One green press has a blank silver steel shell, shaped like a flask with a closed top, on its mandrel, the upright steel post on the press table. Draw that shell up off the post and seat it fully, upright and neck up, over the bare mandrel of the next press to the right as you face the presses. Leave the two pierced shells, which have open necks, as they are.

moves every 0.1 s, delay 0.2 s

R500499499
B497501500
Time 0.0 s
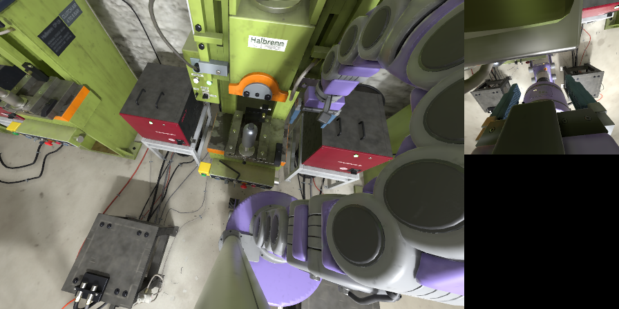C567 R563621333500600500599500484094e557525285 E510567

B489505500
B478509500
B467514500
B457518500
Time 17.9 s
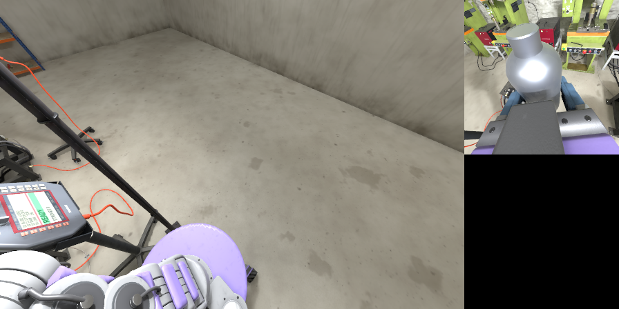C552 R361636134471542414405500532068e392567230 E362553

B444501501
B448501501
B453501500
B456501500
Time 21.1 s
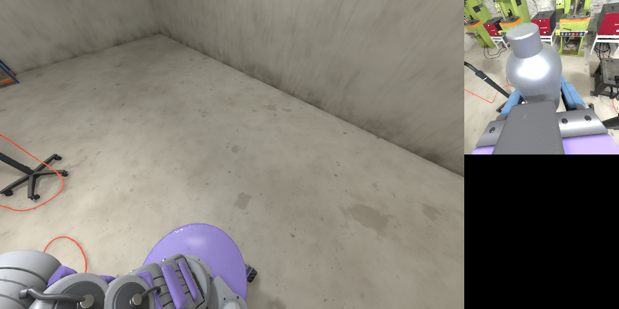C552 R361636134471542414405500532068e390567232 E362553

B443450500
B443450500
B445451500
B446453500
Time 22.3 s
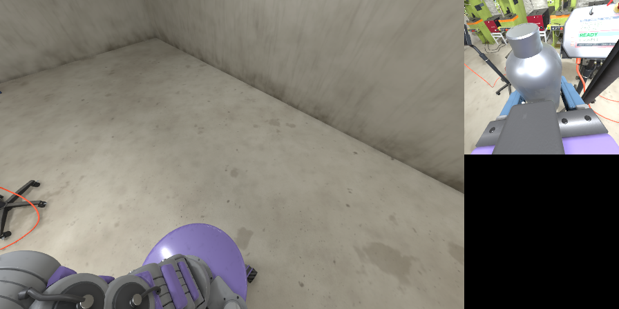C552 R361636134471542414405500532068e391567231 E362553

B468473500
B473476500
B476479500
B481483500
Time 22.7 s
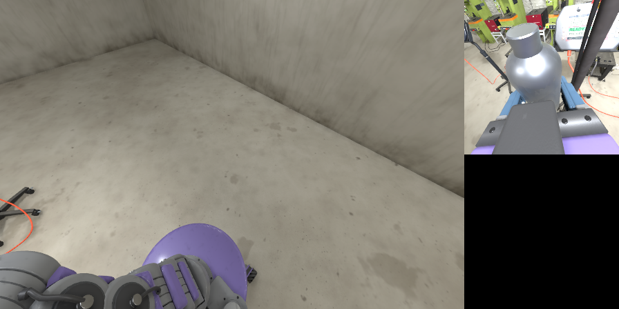C553 R361636134471542414405500532068e391567227 E362553

B485487500
B489490500
B494494500
hold
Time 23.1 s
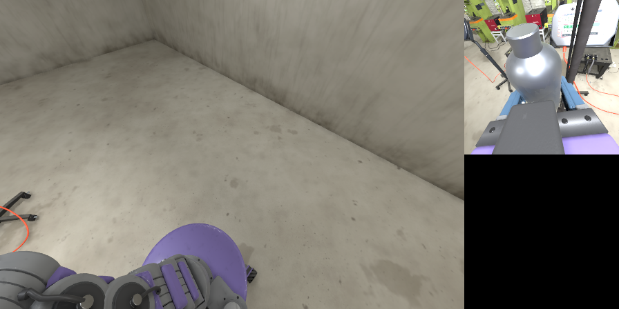C553 R362636134471542414405500532068e391567228 E362553

hold
hold
hold
hold
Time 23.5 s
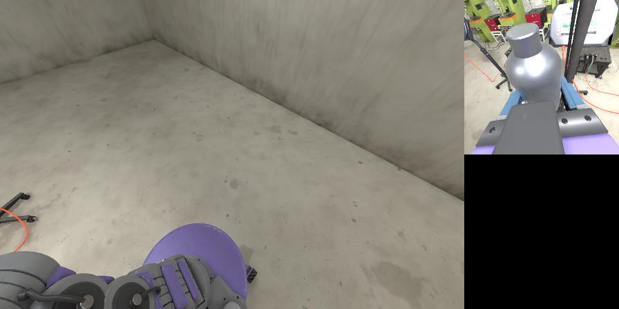C552 R362636134471542414405500532068e391567227 E362553

hold
E506500
E522499
E545497
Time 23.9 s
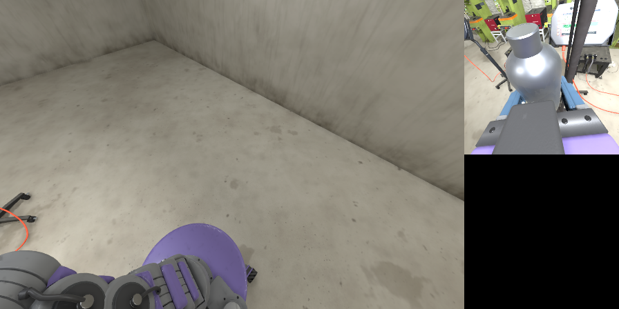C552 R361636134471542414405500532068e391567228 E363553

E572494
E597492
E621490
E641489
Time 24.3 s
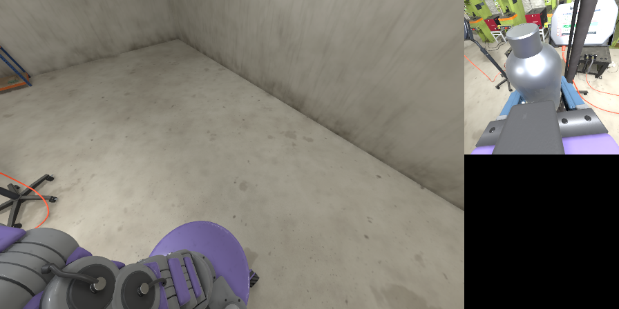C552 R344636164454542422414500551068e392567251 E374552

E657488
E669487
E677486
E679485
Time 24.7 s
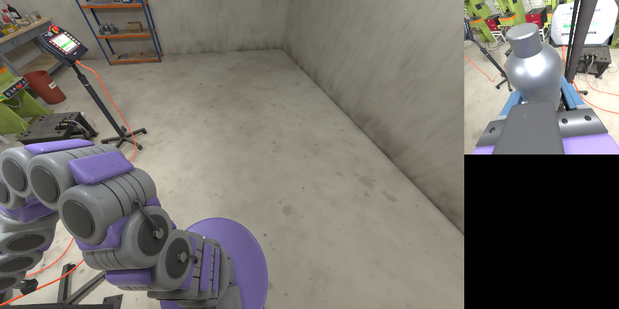C549 R332637265418542462458500591068e421568308 E409549

E677485
E669486
E658488
E642489
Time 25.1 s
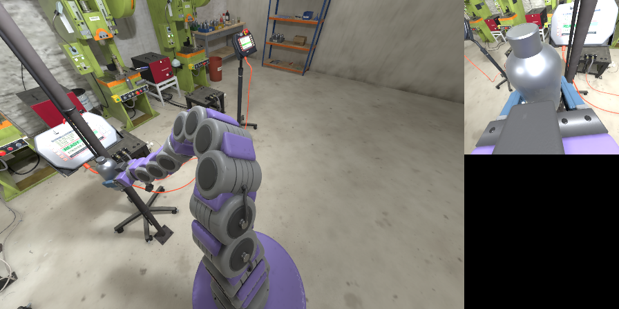C545 R402638372415542530533500594068e496569341 E453546

E623490
E599492
E573494
E546496
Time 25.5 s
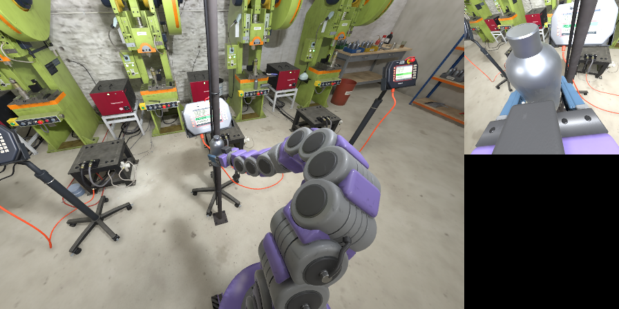C543 R499639402447542574581500558068e559570323 E488543

hold
hold
hold
hold
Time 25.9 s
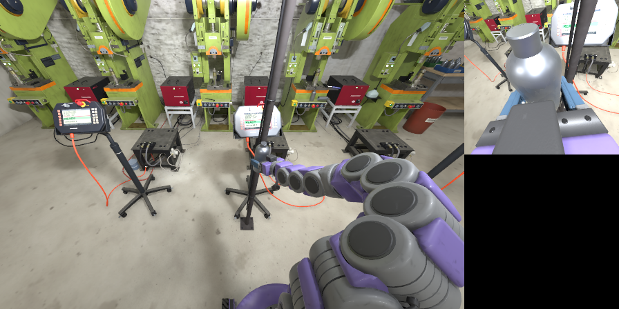C542 R534639398463542583591500540068e576570309 E500542

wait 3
B501499500
B502497500
B504494500
B506491500
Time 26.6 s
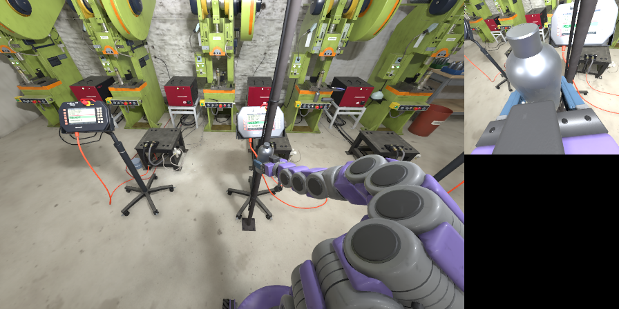C542 R535639398464542583592500540068e577570309 E500542

B508488500
B510485500
B512483500
B513480500
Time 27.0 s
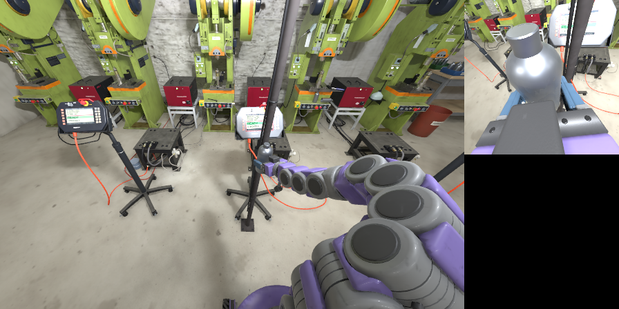C542 R535639398464542583592500540068e579570309 E500542

B515477500
B518474500
B519472500
B521469500
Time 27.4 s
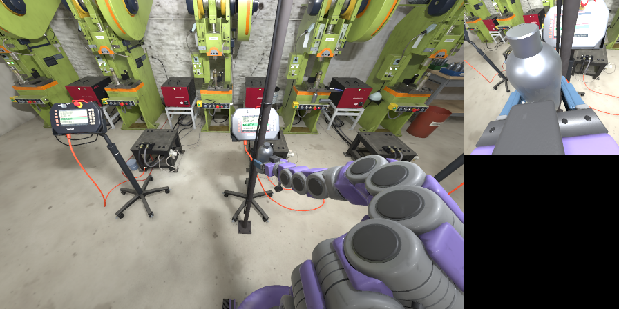C542 R536639398464542583592500540068e580570310 E500542

B522467500
B524465500
B526462500
B527459500
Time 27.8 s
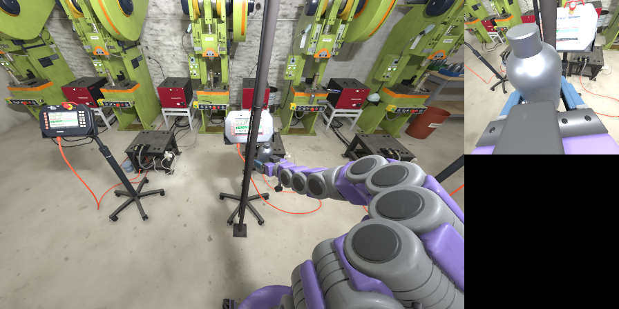C542 R536639398464542583592500540068e580570310 E500542

B529457500
B530455500
B532453500
B533451500
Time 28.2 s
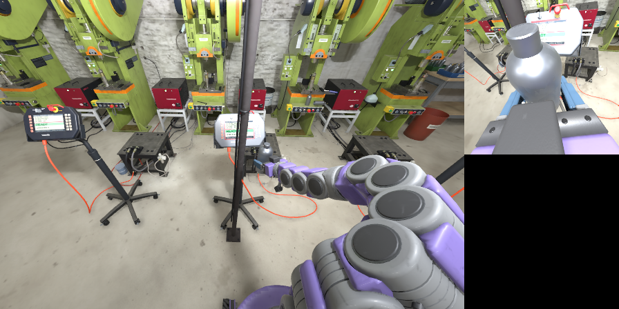C542 R536639398464542583592500540068e578570309 E500542

B534449499
B535447499
B536447500
B538445500
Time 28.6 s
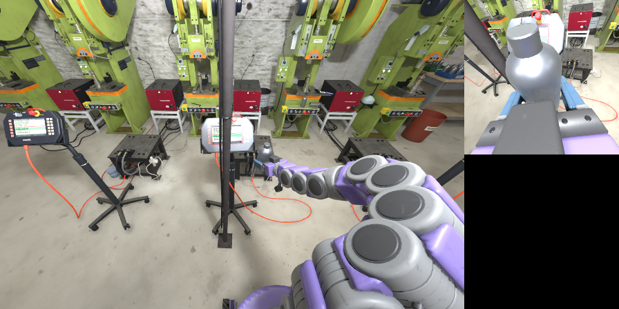C542 R536639398464542583592500540068e581570310 E500542

B539443500
B539442500
B540441500
B541440500
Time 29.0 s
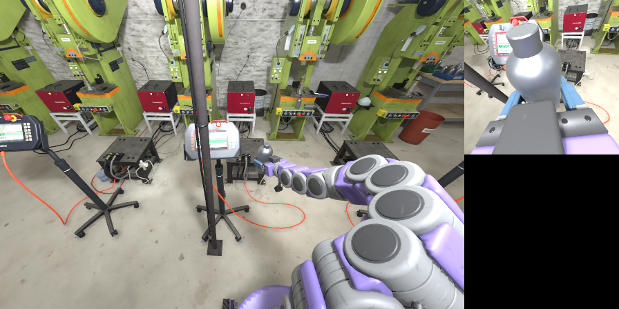C542 R535639398464542583592500540068e578570308 E500542

B541439500
B541438500
B543436500
B543437500
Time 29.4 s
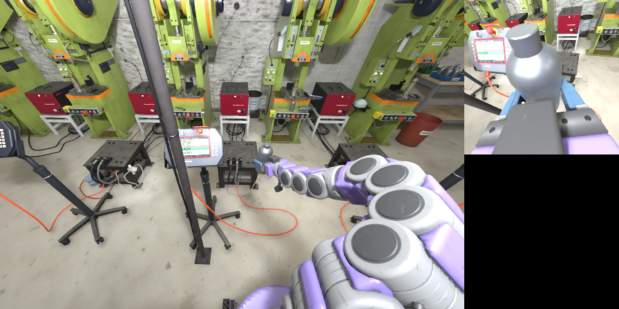C542 R535639398464542583592500540068e581570311 E500542

B543437500
B543436500
B543436500
B544436500
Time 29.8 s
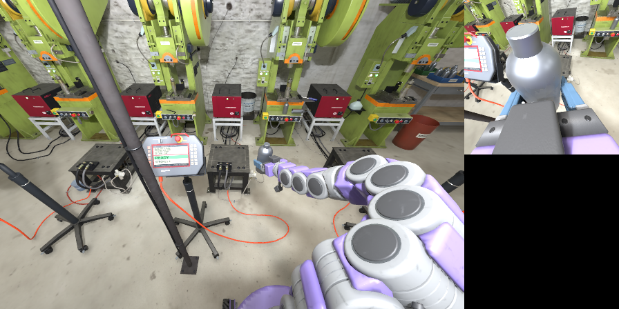C542 R535639398464542583592500540068e581570311 E500542

B543436500
B543435499
B542437499
B543437500
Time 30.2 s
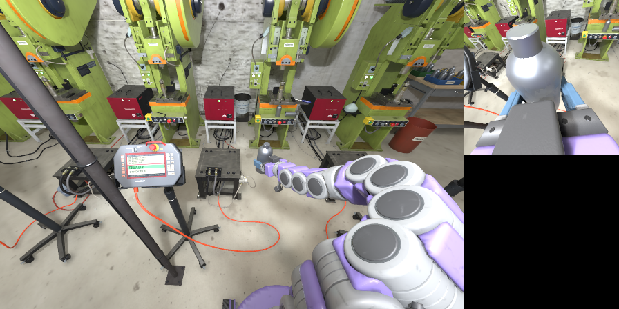C542 R535639398464542583592500540068e581570311 E500542

B543438500
B542438500
B541439500
B540440500
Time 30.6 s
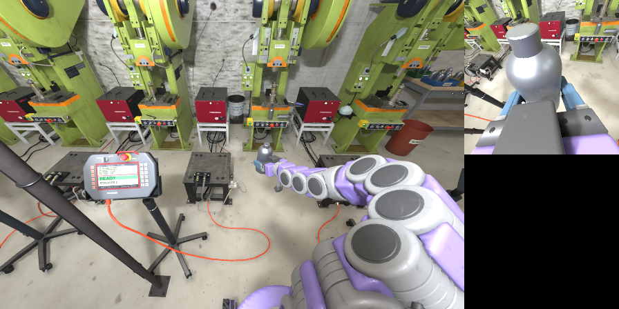C542 R535639398464542583592500540068e577570309 E500542

B540441500
B539443500
B538444500
B537445500
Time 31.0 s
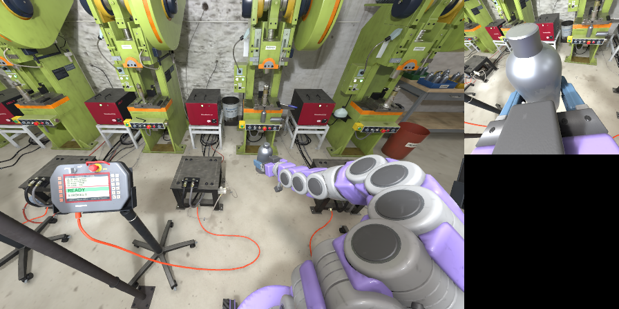C542 R535639398464542583592500540068e580570310 E500542

B535447500
B535448500
B534450500
B533452500
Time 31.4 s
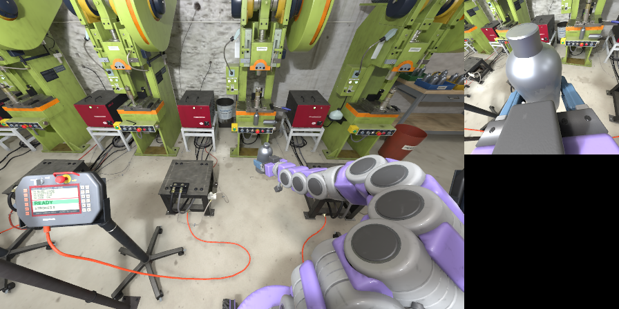C542 R535639398464542583592500540068e580570311 E500542

B531455500
B529457500
B527459500
B526461500
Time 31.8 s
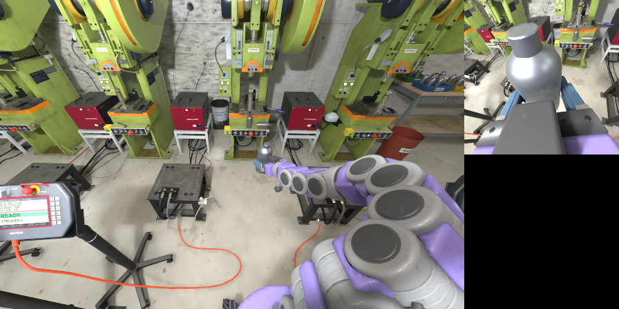C542 R535639398464542583592500540068e579570310 E500542

B526462499
B524465499
B521468500
B520470500
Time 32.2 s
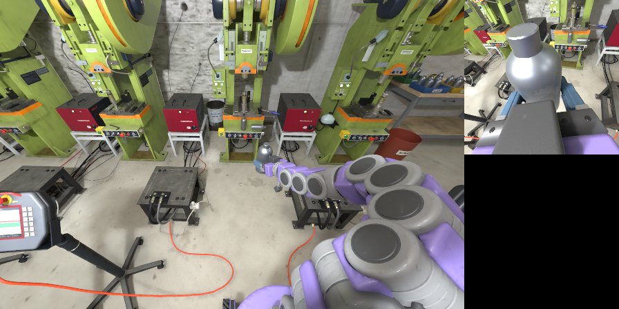C542 R535639398464542583592500540068e578570310 E500542

B518473500
B517476500
B514479500
B513481500
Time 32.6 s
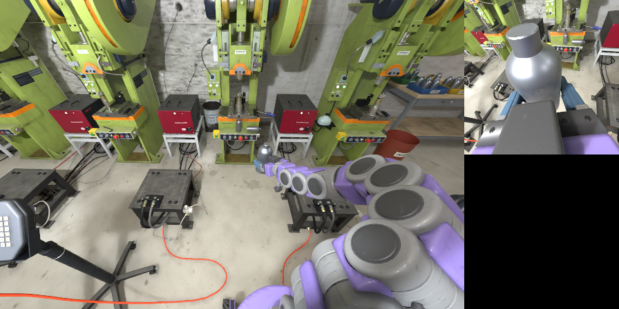C542 R535639398464542583592500540068e577570309 E500542

B511484500
B509487500
B507489500
B505492500
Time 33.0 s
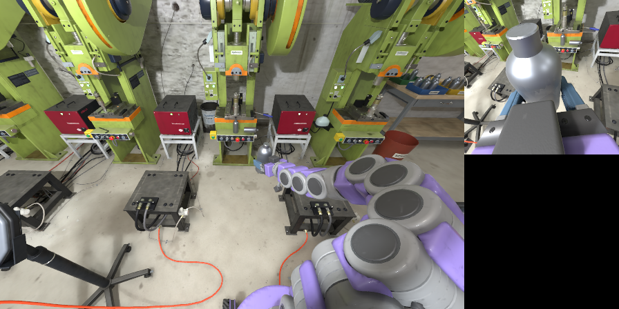C542 R535639398464542583592500540068e577570309 E500542

B503495500
hold
B503500500
B507501500
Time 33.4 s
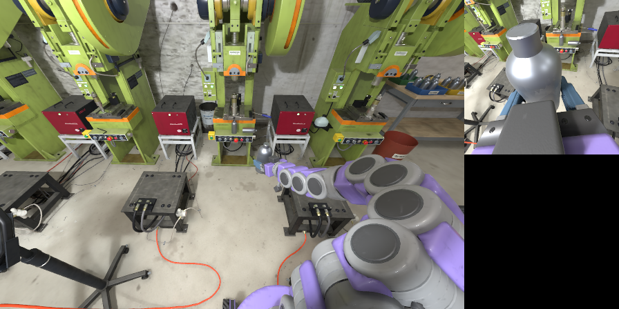C542 R534639398464542583592500540068e576570309 E500542

B512501500
B517501500
B523502500
B528502500
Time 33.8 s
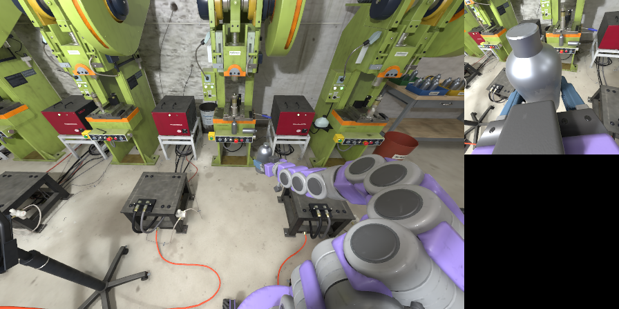C542 R535639398464542583592500540068e577570310 E500542

B533503500
B537503500
B541503500
B547503500
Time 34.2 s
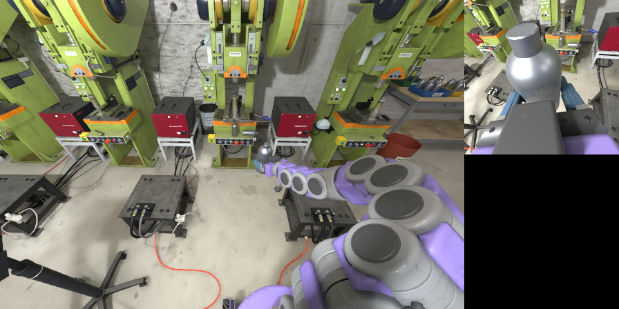C542 R535639398464542583592500540068e576570311 E500542

B551504500
B554504500
B557504499
B560505499
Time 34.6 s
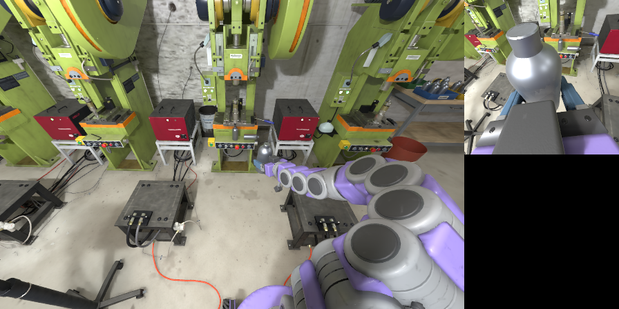C542 R535639398464542583592500540068e576570312 E500542

B564505500
B567505500
B569505500
B570505500
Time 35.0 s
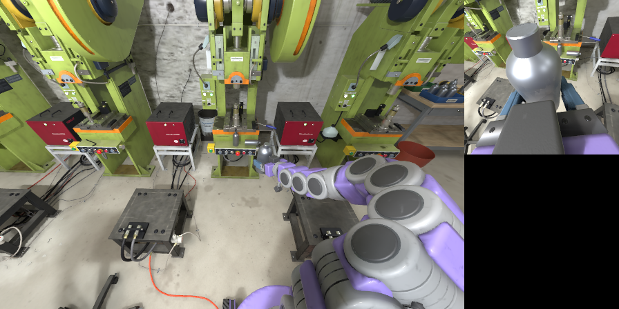C542 R535639398464542583592500540068e577570313 E500542

B573505500
B573506500
B574506499
B575506499
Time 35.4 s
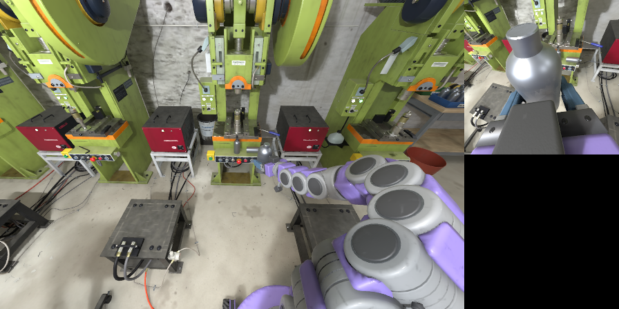C542 R535639398464542583592500540068e576570313 E500542

B576505500
B575505500
B574505500
B574506500
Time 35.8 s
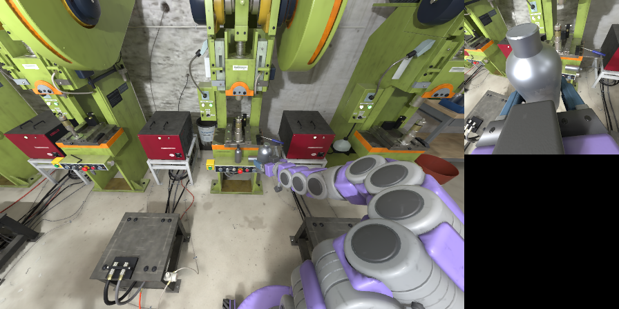C542 R535639398464542583592500540068e577570309 E500542

B573506500
B572505499
B570505499
B567505500
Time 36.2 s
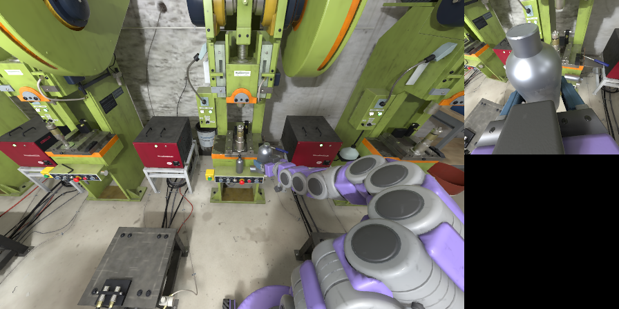C542 R535639398464542583592500540068e577570312 E500542

B563505500
B562505500
B558504500
B554504500
